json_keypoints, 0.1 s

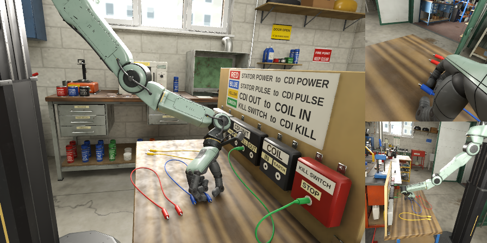R 547 -290 -2, 15 -39 -91, -93 -36 0, 12, tips 22 34 129, 23 79 131, 8 52 89, -13 48 80. Base. Camera 337 -809 395, 21 94 -26, 98 -20 4
{"arm": {"points": [529.0, -243.1, 107.0, 562.4, -284.3, -1.8, 532.0, -295.9, -1.9], "thumb": [22.3, 34.1, 128.7], "index": [23.1, 79.3, 130.5], "middle": [8.2, 52.0, 89.5], "ring": [-13.4, 48.3, 79.6]}, "base": [0.0, 0.0, 0.000]}

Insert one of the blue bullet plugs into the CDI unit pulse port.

{"arm": {"points": [528.6, -243.3, 105.9, 560.4, -284.9, -3.1, 532.9, -295.5, -3.1], "thumb": [22.3, 36.5, 128.7], "index": [23.6, 75.8, 130.5], "middle": [8.2, 52.0, 89.6], "ring": [-13.3, 48.3, 79.0]}, "base": [0.2, 0.0, 0.000]}
